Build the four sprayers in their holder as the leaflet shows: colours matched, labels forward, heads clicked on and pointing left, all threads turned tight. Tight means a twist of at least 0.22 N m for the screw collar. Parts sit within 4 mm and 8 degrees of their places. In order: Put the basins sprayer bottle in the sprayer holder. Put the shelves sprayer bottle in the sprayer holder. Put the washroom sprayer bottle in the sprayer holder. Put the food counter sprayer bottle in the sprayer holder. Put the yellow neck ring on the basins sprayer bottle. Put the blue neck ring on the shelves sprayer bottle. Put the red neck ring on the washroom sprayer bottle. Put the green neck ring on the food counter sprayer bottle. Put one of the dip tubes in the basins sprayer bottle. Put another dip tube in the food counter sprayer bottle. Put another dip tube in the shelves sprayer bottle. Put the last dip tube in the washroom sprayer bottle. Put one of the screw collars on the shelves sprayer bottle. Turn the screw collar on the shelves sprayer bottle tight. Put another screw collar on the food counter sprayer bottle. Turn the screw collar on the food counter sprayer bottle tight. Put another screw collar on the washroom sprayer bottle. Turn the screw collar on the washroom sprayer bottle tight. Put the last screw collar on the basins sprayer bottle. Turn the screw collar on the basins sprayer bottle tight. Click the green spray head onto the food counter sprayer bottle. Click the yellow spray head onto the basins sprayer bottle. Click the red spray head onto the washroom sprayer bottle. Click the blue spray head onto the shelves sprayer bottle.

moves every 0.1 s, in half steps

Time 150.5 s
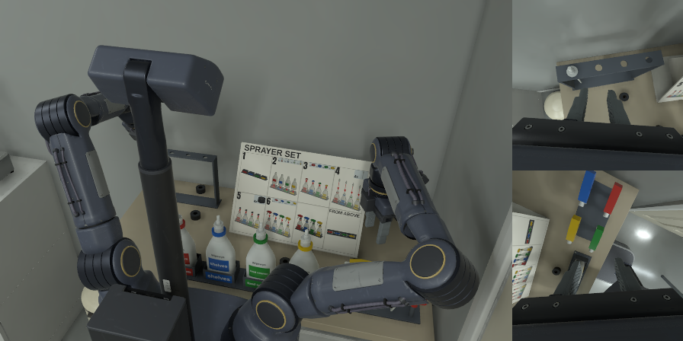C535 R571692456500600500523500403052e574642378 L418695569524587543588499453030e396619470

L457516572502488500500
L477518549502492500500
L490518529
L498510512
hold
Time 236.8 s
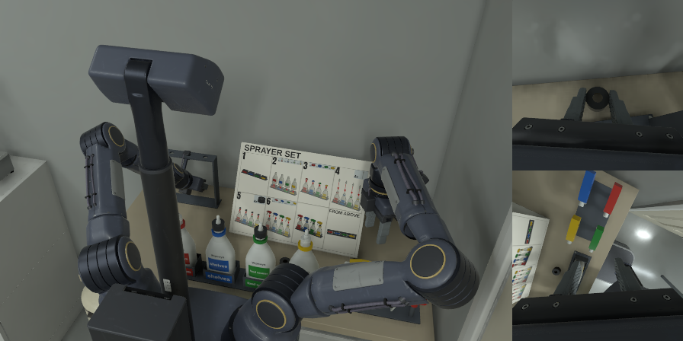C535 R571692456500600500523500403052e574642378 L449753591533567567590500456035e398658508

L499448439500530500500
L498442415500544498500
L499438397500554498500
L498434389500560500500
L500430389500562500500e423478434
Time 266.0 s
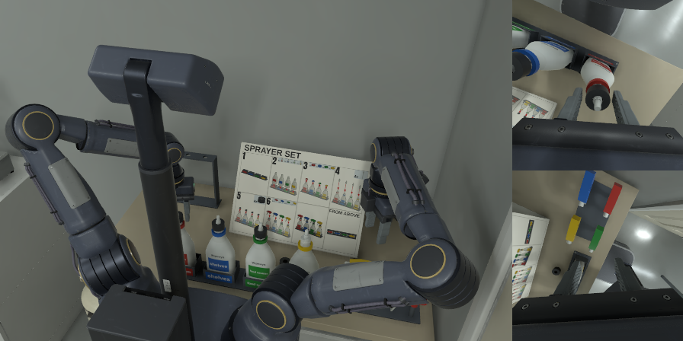C535 R571692456500600500523500403052e574642378 L444712494500600500401500485047e382619460

L498500498500394500500
L498500498500394500500
L498498498500392502500
L498498500500392502500e507496497
L498500500500394500500
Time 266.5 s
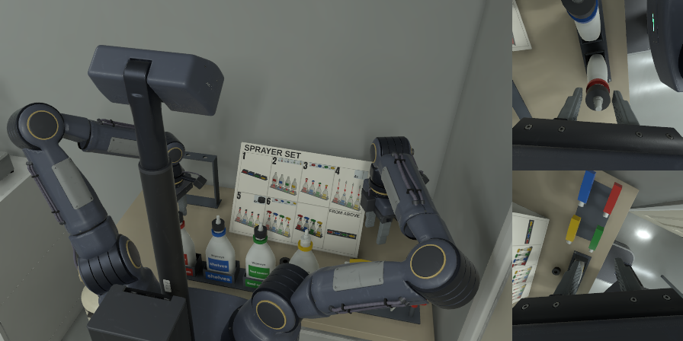C535 R571692456500600500523500403052e574642378 L444712494500600500461500408047e386617457

L498500498500392500500
L498498498500392500500
L498498498502392500500
L498500498500394500500
L498500498500394500500
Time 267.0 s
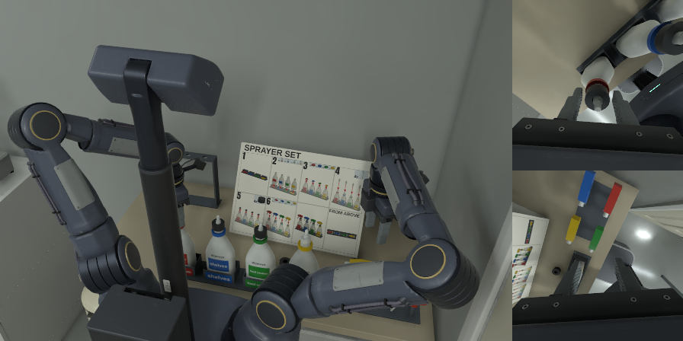C535 R571691456500600500523500403052e574642378 L444712494500600500559500419047e388616455

L500498500500392500500
L498500500500394500500
L498500500500392500500
L498500498500392500500
L498498498500392500500
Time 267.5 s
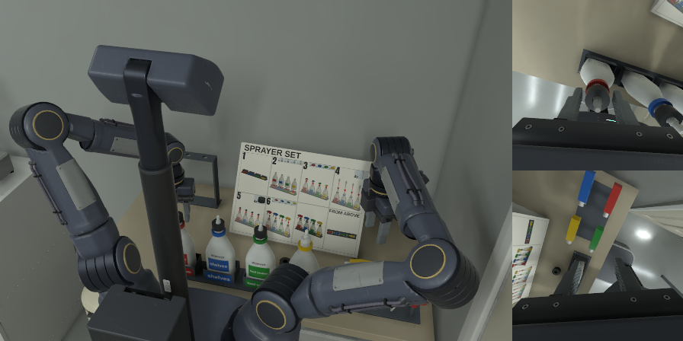C535 R571692456500600500523500403052e574642378 L444712494500600500600500507047e389615454

L498498498500394500500
L498498500500392500500
L498500500500392500500
L498500498500398500500e498500502
L498500498500440500500
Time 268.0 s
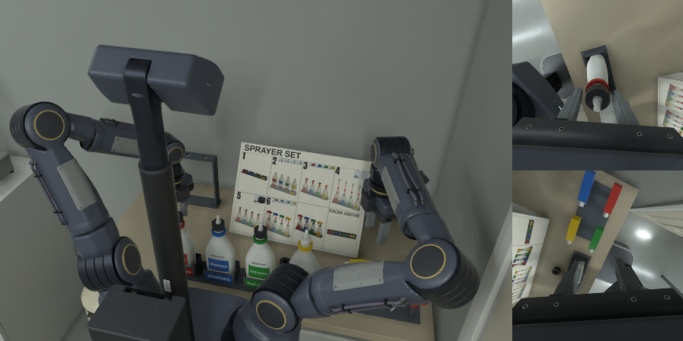C535 R571691456500600500523500403052e574642378 L444712494500600500552500585047e390614453

L498500500500478500500
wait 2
L498498498500500500460
L498498498500500500460
L498500498500500500460
hold
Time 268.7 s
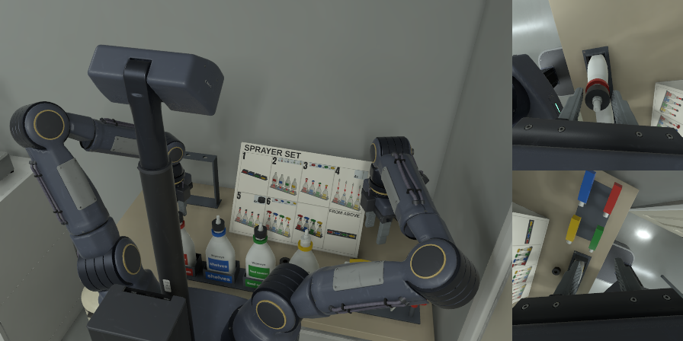C535 R571692456500600500523500403052e574642378 L444712494500600499548501588037e390614454

L498500498500500500463
hold
L498500500500508498500
L498500500500546498500
L498500498500586500500
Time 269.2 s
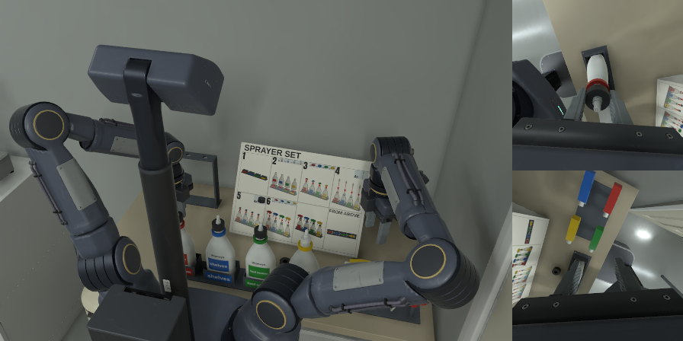C535 R571692456500600500523500403052e574642378 L444712494500600500561500579035e390614454

L500500498500602500500
L498500500500606498500
L498500500500606498500
L498500498500606500500
L500500498500606500500
